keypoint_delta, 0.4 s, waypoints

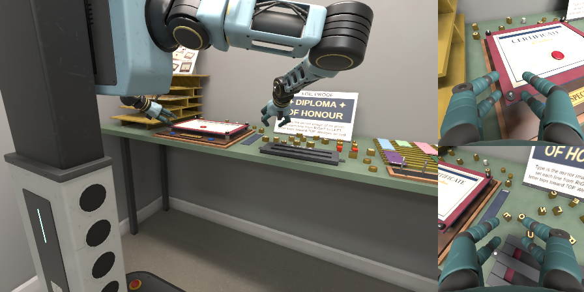R 225 161 907, 4 64 76, 100 0 -6, 35, tips 18 -26 131, 19 25 131, -19 25 131, -19 -25 131. L -241 201 1113, 62 54 56, 67 1 -74, 35, tips 18 25 131, 19 -26 131, -19 -24 132, -19 24 131. Base. Camera 1074, 0 29 96, 100 -2 0

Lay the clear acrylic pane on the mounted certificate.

R500500500505500500496500500t500500500i500500500m500500500r500500500 L481464464498499503504499496t500500500i500501500m500500500r500500500
